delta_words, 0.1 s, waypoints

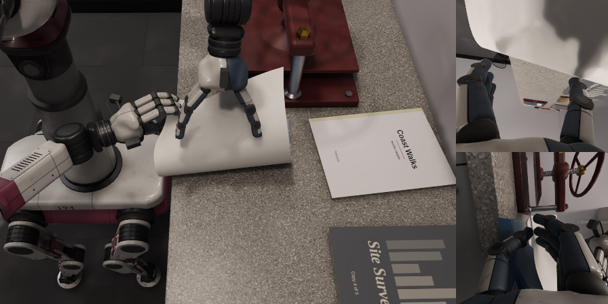R -112 809 678, 91 0 41, 0 -100 0, 0, tips 0 -6 143, 23 11 147, 0 11 145, -23 13 147. L -11 705 549, -7 88 -46, 100 9 2, 126, tips 0 76 145, 23 -74 147, 0 -74 147, -23 -74 146. Camera 856, 1 82 57, 100 -1 0

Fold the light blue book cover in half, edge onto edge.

R right 0 tipaway 1t500506497i500500500m500489496r500499500 L right 2 down 49 near 23 tipaway 1 ccw 1t500500500i500500500m500500500r500501501
